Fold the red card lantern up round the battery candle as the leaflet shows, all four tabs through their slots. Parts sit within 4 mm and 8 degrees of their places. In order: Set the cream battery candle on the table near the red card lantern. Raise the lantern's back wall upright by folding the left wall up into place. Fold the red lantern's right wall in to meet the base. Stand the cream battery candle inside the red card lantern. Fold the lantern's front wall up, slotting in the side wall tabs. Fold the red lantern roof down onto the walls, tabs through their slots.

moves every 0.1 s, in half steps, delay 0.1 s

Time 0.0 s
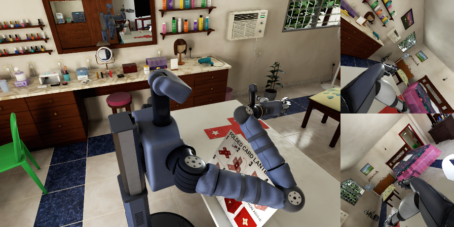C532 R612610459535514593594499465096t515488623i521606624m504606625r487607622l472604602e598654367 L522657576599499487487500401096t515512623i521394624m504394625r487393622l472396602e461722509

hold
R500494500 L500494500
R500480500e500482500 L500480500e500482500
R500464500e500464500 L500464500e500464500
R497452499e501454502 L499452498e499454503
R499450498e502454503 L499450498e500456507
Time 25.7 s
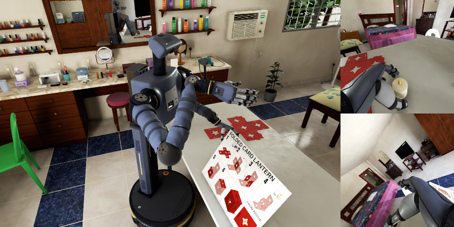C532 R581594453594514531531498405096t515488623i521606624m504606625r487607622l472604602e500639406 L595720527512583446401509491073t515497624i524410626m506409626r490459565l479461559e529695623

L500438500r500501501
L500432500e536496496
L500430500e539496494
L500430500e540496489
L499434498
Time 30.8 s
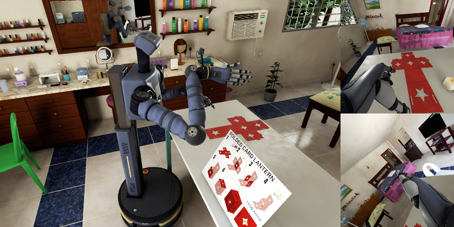C532 R582594511574514566567499426025t559600578i524634607m504645610r483638604l461618591e527639435 L565696584533584456413509452072t515512623i515394624m506456575r490460566l479461559e478695647

Rt483467511i493422520m501402485r505414500l509441508
Rt468461502i498434505m502424457r506417462l515425480
Rt466458497m502467458r505452447l512448458
Rt467457494i500485497r502488465l509483463
Rt470458491
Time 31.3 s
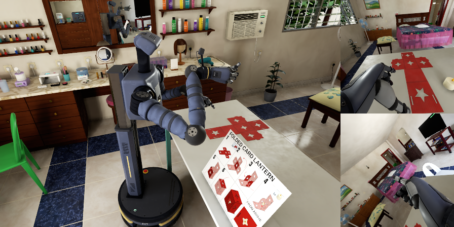C532 R582594511574514566567499426000t553587590i516556627m506544579r490541569l477538565e527639435 L565696584533584456413509452072t515512623i515394624m506456575r490460566l479461559e478695647

Rt472458490i499493498m500500495r500499497l501500495
Rt474460490m500500496
Rt473458490i498492497l500500499
Rt488457485
Rt489469495i498499499
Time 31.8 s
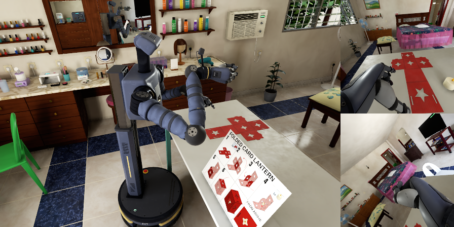C532 R582594511574514566567498426000t530555582i517548624m506544574r490540566l478539560e527639435 L565696584533584456413509452072t515512623i515394624m506456575r490460566l479461559e478695647

Rt494489500i497500500
Rt497495498i498497499
Rt498498499i499497499
Rt498500499i499500500
Rt498500500i499501500
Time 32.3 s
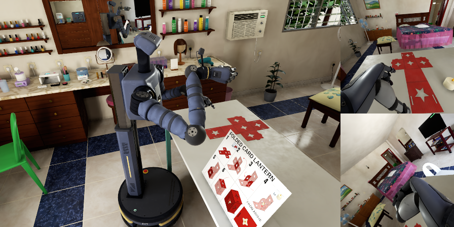C532 R582594511574514566567498426000t523544580i517548624m506544574r490540566l478539559e527639435 L565696584533584456413509452072t515512623i515394624m506456575r490460566l479461559e478695647

hold
Rt499500500
Ri500498500
Rt499500500i500497499
Ri500499500
Ri500501501
hold
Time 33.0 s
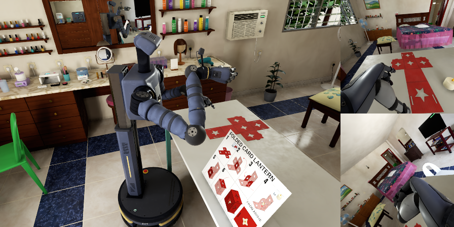C532 R582594511574514566567499426000t521544580i517547624m506544574r490540566l478539559e527639435 L565696584533584456413509452072t515512623i515394624m506456575r490460566l479461559e478695647

hold
hold
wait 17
R505524511492496498500 L519504504506514498500t500489502i500505502
R513552525482492495500 L540506510512528497500t501484501i500511502
R522576536474488493500 L552508515516536495500t500484496i500511501
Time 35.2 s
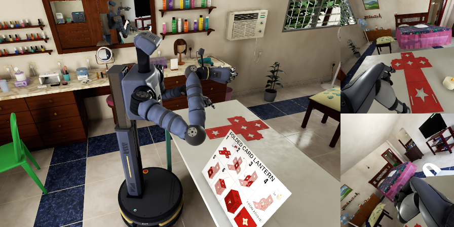C532 R582598512572516567568495427000t521544580i518546624m506544574r490540566l478539559e526642435 L567696585531585457410511458064t515506624i515398625m506456575r490460566l479461559e481691651

R525590543468484494500e482538495 L555508515516540495500t500487490i500512496
R525602548464484492500e481538493 L553508516516540495500t501488484i500511491
R527608549463482490500e483536496 L553506516516540495500t500494490i501513483
R526612552461482491500e489538505 L555506515516540495500t500495492i501510486
R527610554461482491500e495536510 L555508515516540495500t500497498i500499502m500500499
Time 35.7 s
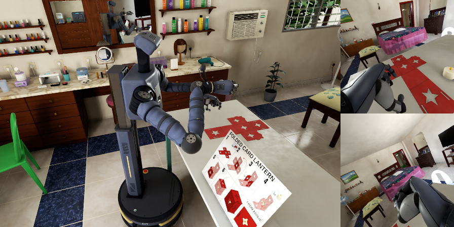C532 R589624525564532570577468444000t521544580i518546624m506544574r490540566l478539559e522652435 L581699589519590461402518495032t516486609i516421612m506456575r490460566l479461559e493677663

R528610556461480491500e499534517 L555508515516540495500t501492497i500501504m500500497r500500498l500500498
R529610553461480491500e502528518 L553508516516540495500t500500501i500500498m500501500r499500500l500501500
R528610551463482490500e508524523 L553508514516540495500t500498500i501506493m500500499r500500499l500500499
R526610552463482490500e513520527 L553508514516540495500t500496499i501508494m500500497r500500497l500500498
R527610554461482491500e517520534 L553508514516540495500t500500499i499498500m500500501r500500501l500500501
